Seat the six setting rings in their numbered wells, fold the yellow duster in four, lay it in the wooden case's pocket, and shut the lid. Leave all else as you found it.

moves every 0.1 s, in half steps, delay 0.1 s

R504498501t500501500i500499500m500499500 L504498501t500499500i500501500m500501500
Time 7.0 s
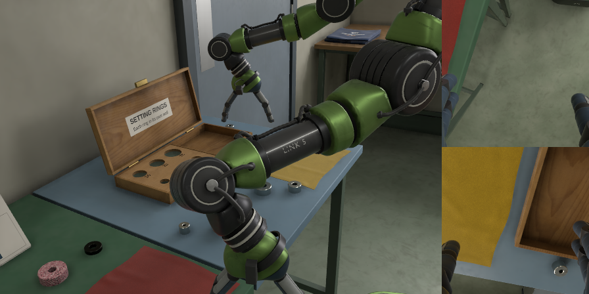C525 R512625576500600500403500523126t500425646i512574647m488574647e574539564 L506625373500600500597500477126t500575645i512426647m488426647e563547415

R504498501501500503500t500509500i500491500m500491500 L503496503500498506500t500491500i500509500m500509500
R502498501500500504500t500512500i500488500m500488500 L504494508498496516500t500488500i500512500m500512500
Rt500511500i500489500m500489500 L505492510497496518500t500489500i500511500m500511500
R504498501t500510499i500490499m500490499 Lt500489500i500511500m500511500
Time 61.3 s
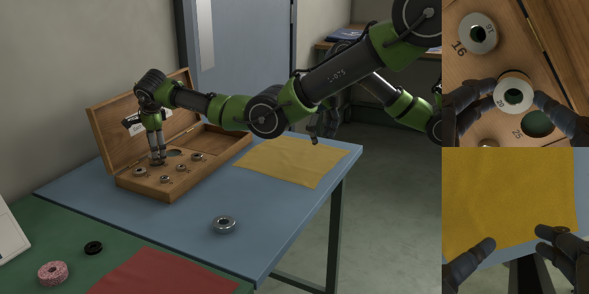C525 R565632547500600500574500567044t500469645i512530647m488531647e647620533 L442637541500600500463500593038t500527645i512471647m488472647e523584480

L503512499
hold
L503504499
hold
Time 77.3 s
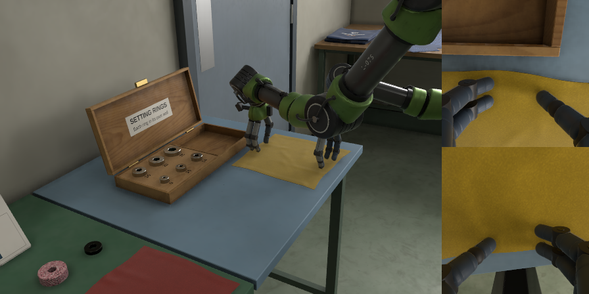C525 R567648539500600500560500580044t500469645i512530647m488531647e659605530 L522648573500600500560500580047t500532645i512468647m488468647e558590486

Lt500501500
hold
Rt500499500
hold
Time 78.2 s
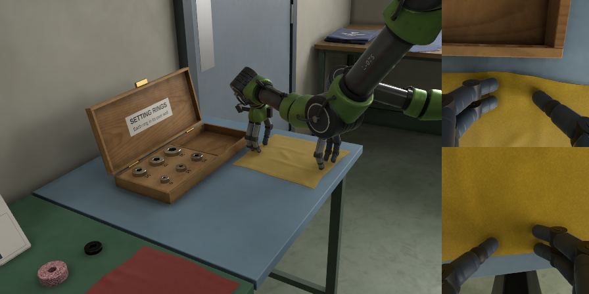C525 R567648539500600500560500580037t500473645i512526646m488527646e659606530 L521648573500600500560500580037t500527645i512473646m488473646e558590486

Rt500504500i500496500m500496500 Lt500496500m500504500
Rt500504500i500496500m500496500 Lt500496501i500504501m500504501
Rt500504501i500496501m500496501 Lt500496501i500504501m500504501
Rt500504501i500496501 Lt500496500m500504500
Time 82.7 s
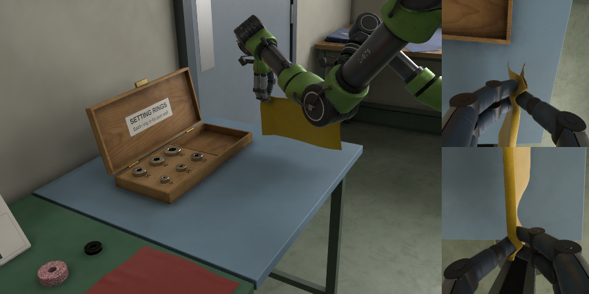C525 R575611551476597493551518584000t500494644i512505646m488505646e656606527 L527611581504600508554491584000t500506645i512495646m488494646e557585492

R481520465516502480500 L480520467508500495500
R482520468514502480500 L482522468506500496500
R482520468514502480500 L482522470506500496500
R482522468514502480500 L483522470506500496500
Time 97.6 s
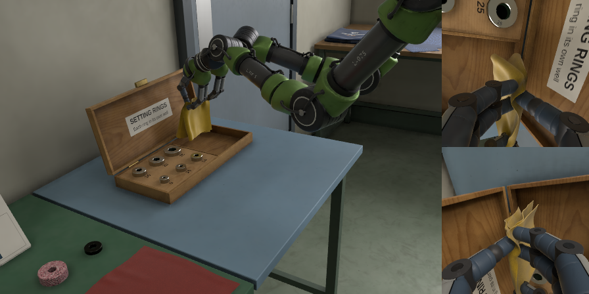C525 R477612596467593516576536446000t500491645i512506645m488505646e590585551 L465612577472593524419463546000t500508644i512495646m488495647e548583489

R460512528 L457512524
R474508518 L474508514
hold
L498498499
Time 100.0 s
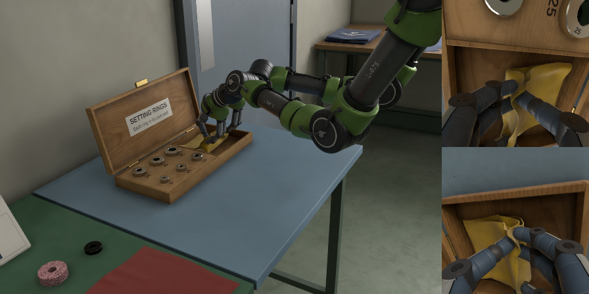C525 R494639585474596511578528444000t500491645i512506645m488505646e606596545 L482639566479596519417472548000t500508644i512495646m488495647e560595477

R521520489498500495500 L520520486
R511508493
L504502495
hold
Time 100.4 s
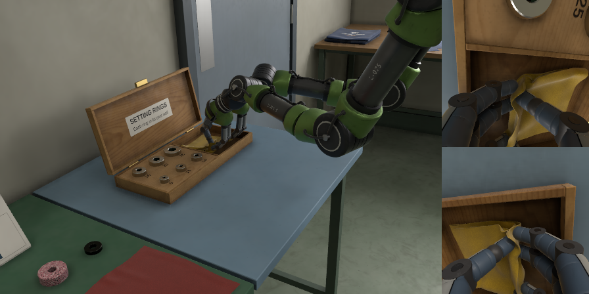C525 R497642583476596510579526444000t500491645i512506645m488505646e608597544 L485642564481596518416474548000t500508644i512495646m488495647e562596476

hold
Ri500487494m500484492 Lt500483491
Rt500512493i500493496m500491495 Lt500490495i500507496m500509495
Rt500499499i500505500m500504499 Lt500504500i500494500m500494499
Rt500489501i500513501m500514500 Lt500513502i500485501m500485500
Rt500487502i500514502m500515501 Lt500515502i500484501m500483500
Rt500488502i500512502 Lt500513502
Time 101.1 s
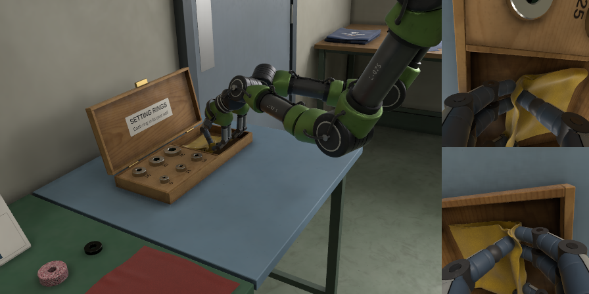C525 R497642583476597510579526444009t500486645i512513646m488512646e608597544 L484642564481596518416474548011t500515645i512486646m488487646e561596476

Rt500495500i500505500m500505500 Lt500505500i500495500m500494500
Ri500501500 Lt500501500
L503496499
R503490499 L504482495
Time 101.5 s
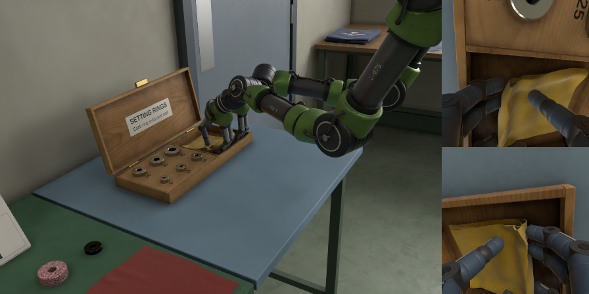C525 R497642583476597510579525444024t500479645i512520646m488520646e608597544 L484642564481596518416474548027t500523646i512479646m488478646e561596476

R504480500 L505464491
R509468499 L504442489
R511460498 L499426487
R513454499 L481412489499500502500
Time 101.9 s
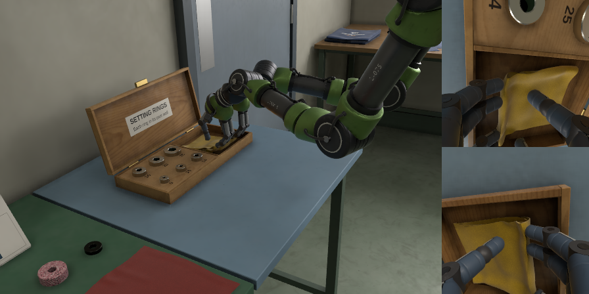C525 R497638583476596510579526444024t500479645i512520646m488520646e608597544 L485635563481596518416474548027t500523646i512479646m488478646e562596475

R517452500500502500500 L460402492500498504500
R522448504500504500500 L442396495500498506500
R527446508500506500500 L434394499502498507500
R536444511500510500500 L427394500501500509500
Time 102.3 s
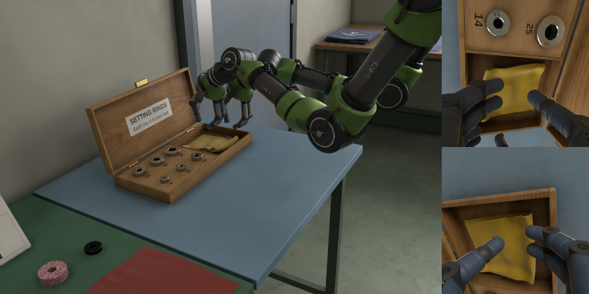C525 R501629584476596510577526442024t500479645i512520646m488520646e610598544 L476616562477596518417471547027t500523646i512479646m488478646e556593479

R541444515500512500500 L427394500501500509500
R547442518500514500500 L425394500501498509500
R547442518500514500500 L424396503501498509500
R548444516500516500500 L419406510502498507500
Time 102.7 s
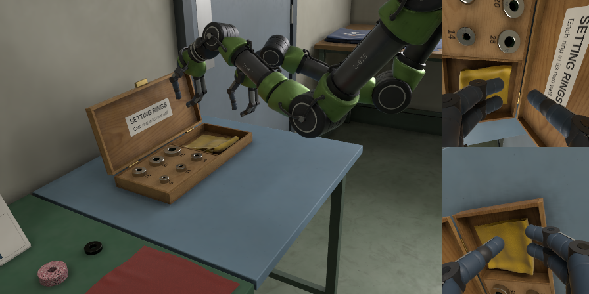C525 R508620587476596512573526437024t500479645i512520646m488520646e612599544 L464599562473594519418467547027t500523646i512479646m488478646e549587483

R545446517500516500500 L416418520502500507500
R543450516500514500500 L411436531502500507500
R537456514500512500500 L415452539504500508500
R531466509500510500500 L430470538
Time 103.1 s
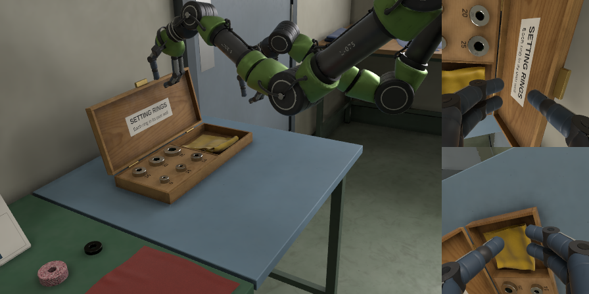C525 R515611590477596514567526431024t500479645i512520646m488520646e614600545 L448586566469593519419464546027t500523646i512479646m488478646e538576490

R523474507 L448482530
L470490517503500503500
R506492500
L500498500
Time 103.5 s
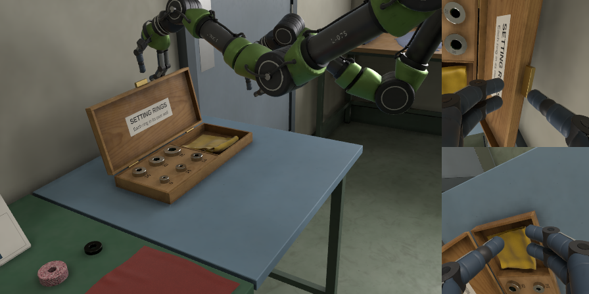C525 R519607591477596515565526428024t500479645i512520646m488520646e614600545 L439583572467592521420461546027t500523646i512479646m488478646e531565495

hold
hold
R488506491498498499500
R474516479497496497500
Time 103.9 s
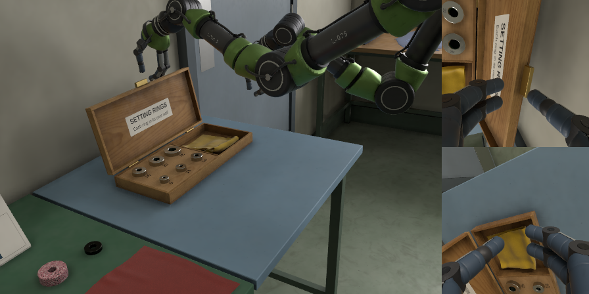C525 R519606591477596515565526428024t500479645i512520646m488520646e614600545 L439583572467592521420461545027t500523646i512479646m488478646e531566495

R451528465495492496500
R435540452494490493500
R419546444490488492500
R414552438491486490500
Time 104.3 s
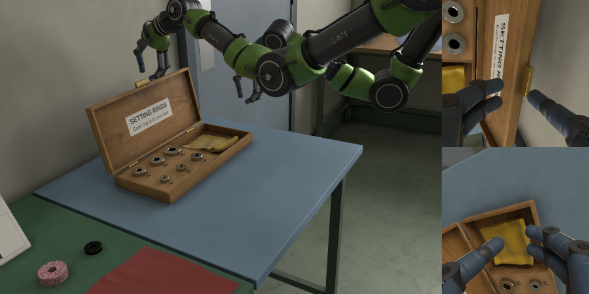C525 R508613583481598510570521431024t500479645i512520646m488520646e607597544 L439583572467592521420461545027t500523646i512479646m488478646e531566495

R411552437488484491500
R413554435488484491500
R412554437488484491500
R417554441490486492500
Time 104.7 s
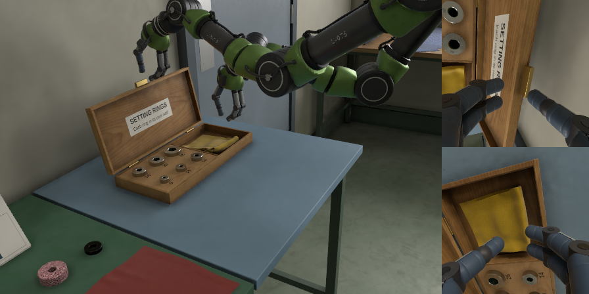C525 R493622574486599502576512436024t500479645i512520646m488520646e599592544 L439583572467592521420461545027t500523646i512479646m488478646e531566495

R435558452493488495500
R458562465494492498500
R482562478
R498556489
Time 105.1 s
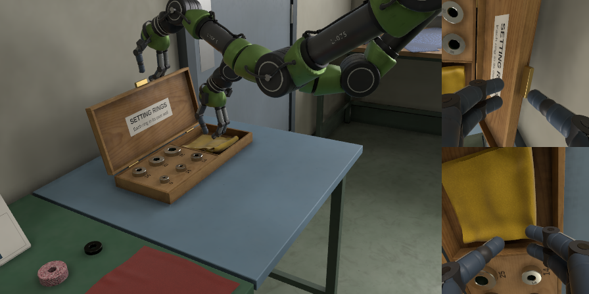C525 R482633566490599497581506441024t500479645i512520646m488520646e588585543 L439583571467592521420461545027t500523646i512479646m488478646e531566495

R508548495
R510540495
R510532495
R508526495500500500500
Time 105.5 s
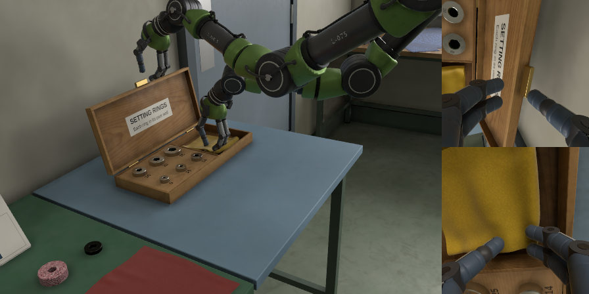C525 R483642564489599497581507441024t500479645i512520646m488520646e589586542 L439583572467592521420461545027t500523646i512479646m488478646e531566495

R508516496
R505504498
R504486500
R503468499t500501500
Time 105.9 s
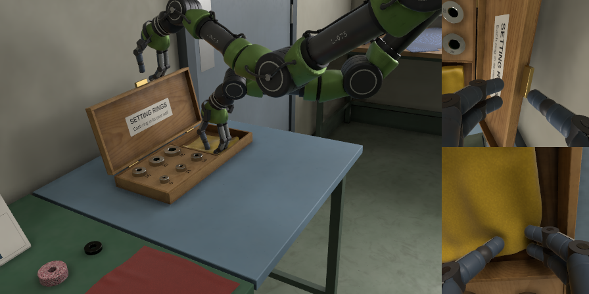C525 R484644564490599497581506441024t500479645i512519646m488520646e589586542 L439583571467592521420461545027t500523646i512479646m488478646e531566495

R502446501
R506430502
R517420511501502503500
R532420523503506503500
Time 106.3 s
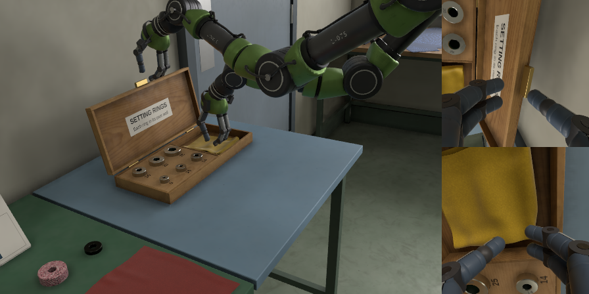C525 R484635564489599497581507441023t500479645i512519646m488520646e590586542 L439583572467592521420461545027t500523646i512479646m488478646e531566495

R554428539507510505500
R570436552508512507500
R583444559510514508500
R586446562510514508500
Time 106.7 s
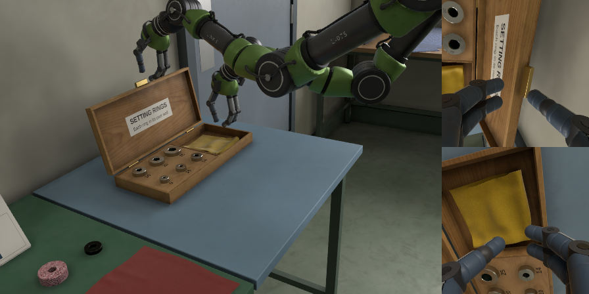C525 R495621573485599502576513436023t500479645i512519646m488520646e599593543 L439583572467592521420461545027t500523646i512479646m488478646e531566495

R585448564512514509500
R583448563512514509500
R580450560510514508500
R575454556508514507500
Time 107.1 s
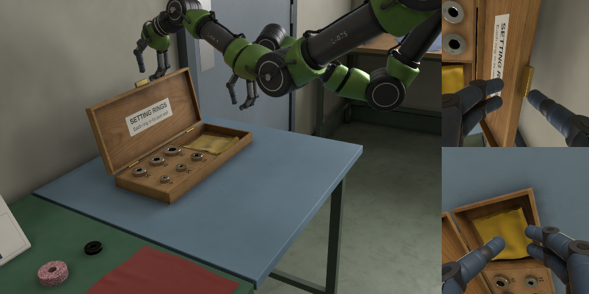C525 R510612584479597510569522431023t500479645i512519646m488520646e609598544 L439583572467592521420461545027t500523646i512479646m488478646e531566495

R562462545507512505500
R546472532507508505500
R525484518
R511494506502502501500
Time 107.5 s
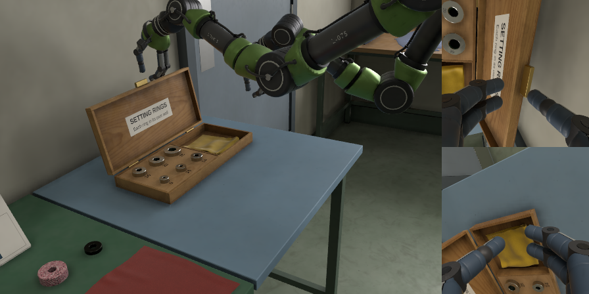C525 R518607591477596515565526428023t500479645i512519646m488520646e614600545 L439583572467592521420461545027t500523646i512479646m488478646e531566495

hold
hold
L492504504
L481510512
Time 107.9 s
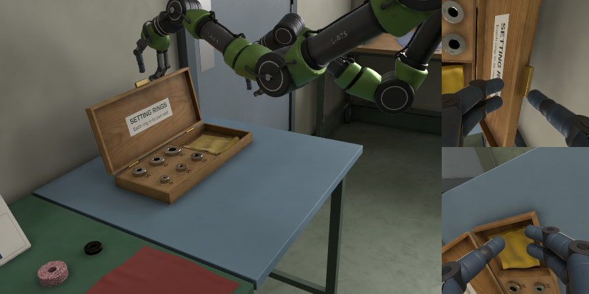C525 R519606591477596515564527428023t500479645i512519646m488520646e614600545 L439583572467592521420461545027t500523646i512479646m488478646e531565495

L470518518
L466524522
L475530514
L492534505
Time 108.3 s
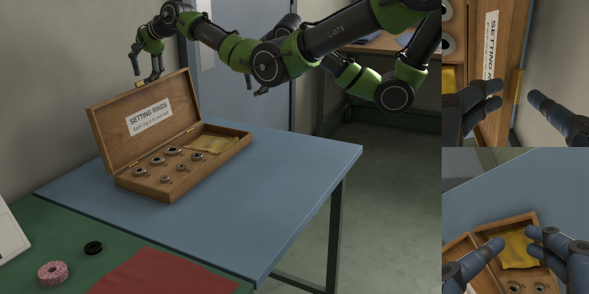C525 R519606591477596515564527428023t500479645i512519646m488520646e614600545 L433587575467592521420461545027t500523646i512479646m488478646e528560497

L503534497
L508530495
L516518491500500500500
L525502484498500499500i500500501m500501501
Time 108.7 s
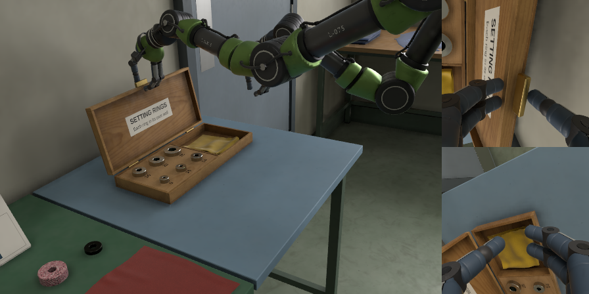C525 R519606591477596515564527428023t500479645i512519646m488520646e614600545 L433592575467592521420461545028t500523646i512479646m488478646e528560497

L540488474499500497500
L551484468497500497500m500501500
L558482464498500495500
L562486461496500494500t500498500
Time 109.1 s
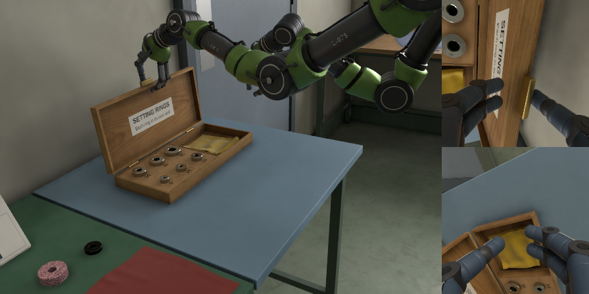C525 R519606591477596515564527428023t500479645i512519646m488520646e614600545 L441591570469593520419463546028t500524646i512478647m488479647e533570493

L562490461496500494500
L560496460496500494500t500498499
L559498462496500494500
L556502464
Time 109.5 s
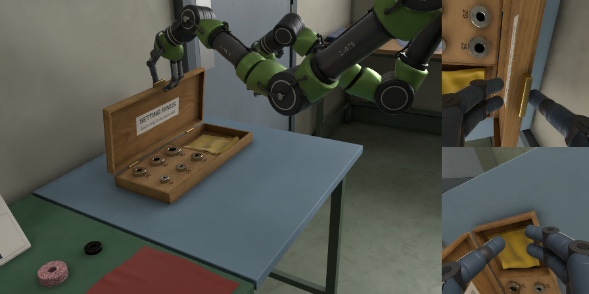C525 R519607591477596515564526428023t500479645i512519646m488520646e614600545 L451590564471594518418466547026t500522645i512478647m488479647e537576490

L552508464502500505500
L549514465508500514500t500501500
L549520465513500518500
L549524465512500519500
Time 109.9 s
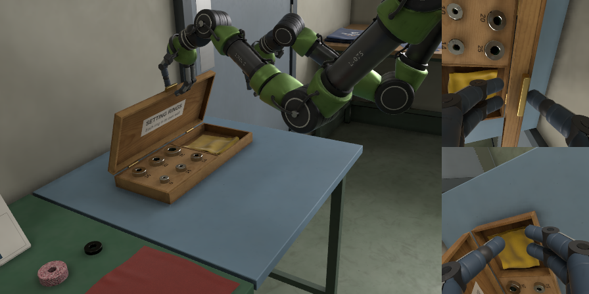C525 R519606591477596515564526428023t500479645i512519646m488520646e614600545 L461592557466592521420460545026t500522645i512478647m488479647e547587482

L555532463512498519500
L559540462513498522500
L562550461515500523500
L562558461516500525500
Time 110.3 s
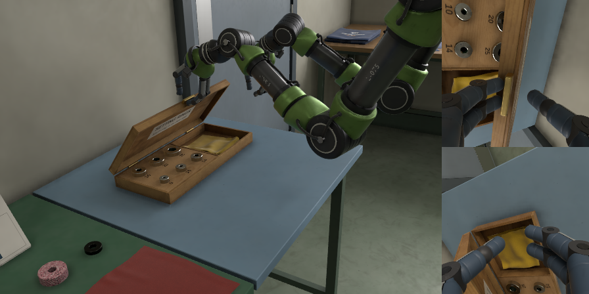C525 R519606591477596515564526428023t500479645i512519646m488520646e614600545 L469598552456586527425448542027t500523645i512478647m488478647e557595473

L559566462517500528500
L556570464517500528500
L551574468517500528500
L545576470516500525500
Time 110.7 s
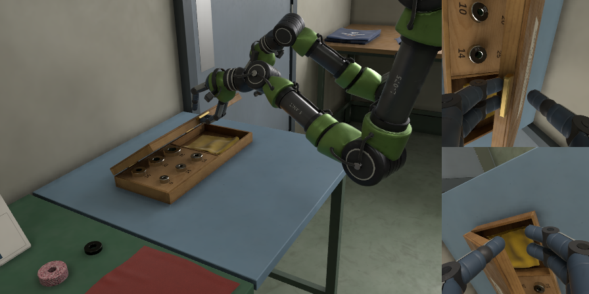C525 R519606591477596515564526428023t500479645i512519646m488520646e614600545 L479609545443574536435433535027t500523645i512478647m488478647e573604457

L539576476516500525500
L530570482515502523500
L524560488512502519500
L518548492510502514500
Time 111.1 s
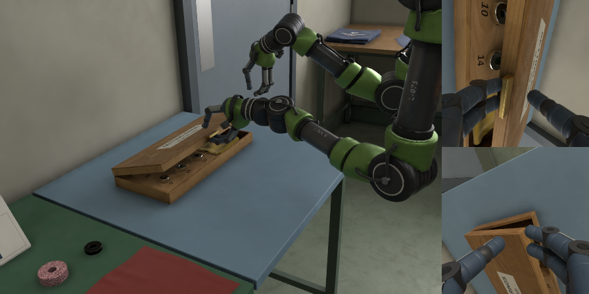C525 R519606591477596515564527428023t500479645i512519646m488520646e614600545 L485623541432560543447420528028t500523645i512478647m488478647e585606444

L513542494508500512500i500500499
R503498499 L510538495508500512500m500502499
L508536495507500511500
L508530495507500511500m500503499
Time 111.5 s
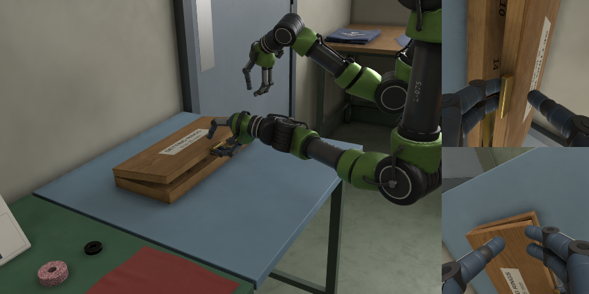C525 R519606591477596515564527428023t500479645i512519646m488520646e614600545 L487631540428553546453415524028t500523645i512478646m488478647e587606441

L506526496505500508500
L505524498505500508500
L503522497504500506500
L505518498m500503500
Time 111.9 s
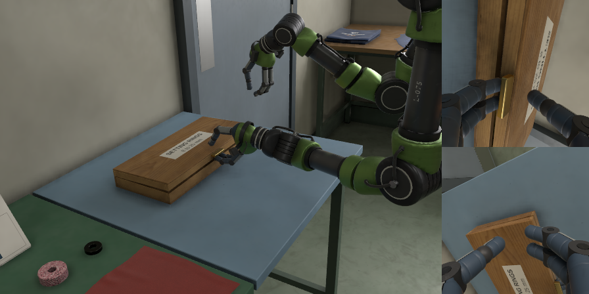C525 R519606591477596515564527428023t500479645i512519646m488520646e614600545 L487635540426548547457413522028t500523645i512478646m488478646e587606441

L516510491
L531502480
L547496466m500499500
L557488455500498496500
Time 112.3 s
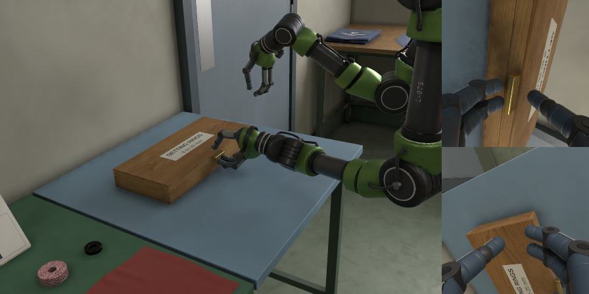C525 R519606591477596515564526428023t500479645i512519646m488520646e614600545 L491637538426547547457412521026t500523645i512478646m488480646e588606440

L556472442498496489500
L551456432498494482500
L543440424497492475500
L538432420495492473500
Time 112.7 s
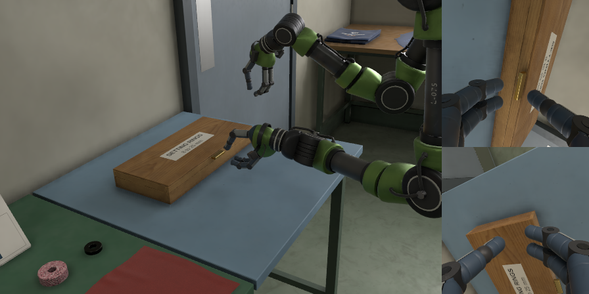C525 R519606591477596515564526428023t500479645i512519646m488520646e614600545 L500632527428553545450416521027t500523645i512478646m488479647e595605429

L535428423496492471500
L534432427495492473500
L529446440496494477500
L522460457496496482500
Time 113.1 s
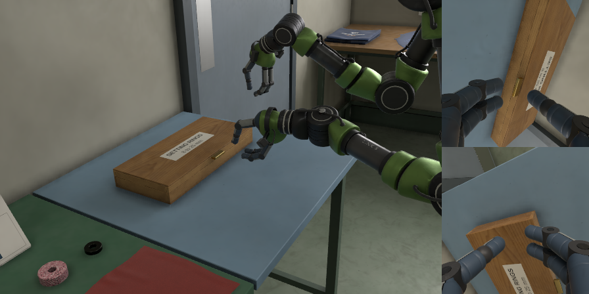C525 R519606591477596515564527428023t500479645i512519646m488520646e614600545 L507619512438567539434427520027t500523645i512478646m488479647e604602417

L514478475
hold
hold
hold
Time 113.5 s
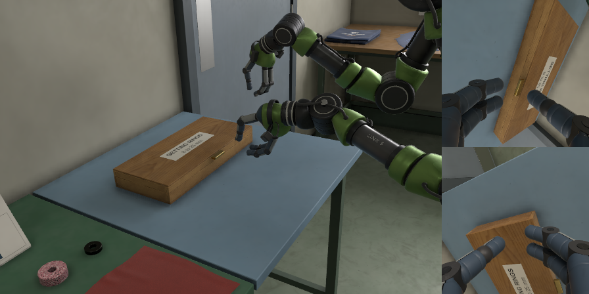C525 R519606591477596515564527428023t500479645i512519646m488520646e614600545 L508616509440571538431431520027t500523645i512478646m488479647e606601416

hold
hold
hold
hold
